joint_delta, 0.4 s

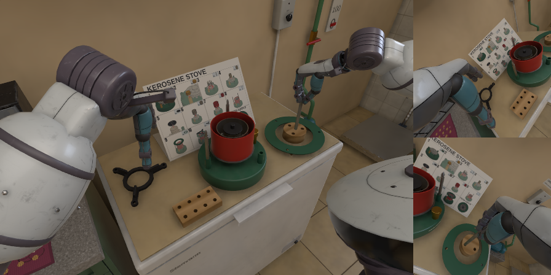R joints 135 75 -70 125 78 -83 47, 650 -324 226, 8 1 -100, 100 5 8, 0, tips 21 49 153, 33 64 154, 8 69 154. L joints 149 65 -72 119 95 -89 38, 613 240 325, 0 0 -100, -94 34 0, 118, tips 21 12 152, 34 -127 155, 9 -127 155. Torso joints 272. Camera 143 308 720, 68 -33 -66, -48 -88 -5

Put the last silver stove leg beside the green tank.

R577355477534460290799500t501511496i498495498m500494497 L500500500500500500500499t500500499i500500500m500500500
